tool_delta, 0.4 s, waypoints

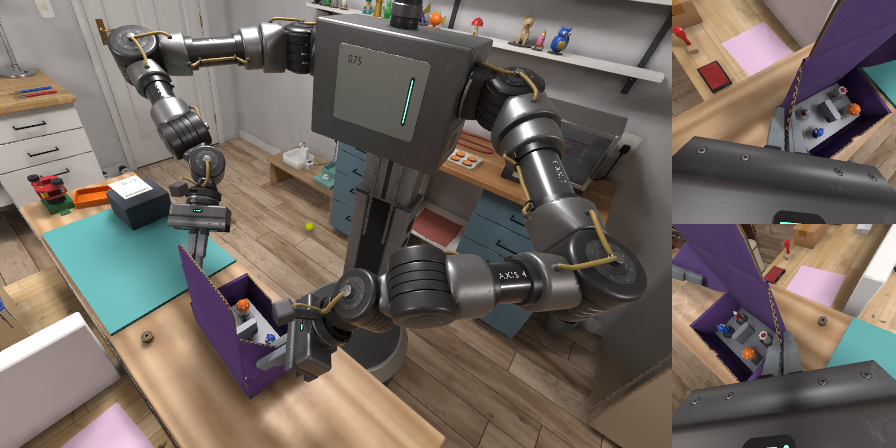R -236 494 444, 2 64 -77, -100 -1 -4, 2. L -65 502 261, -68 73 -4, -5 1 100, 2. Base. Camera 1510, 6 63 77, 100 -9 0

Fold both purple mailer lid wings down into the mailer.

R499488499480501516526 L503507503515501483501 B500500500
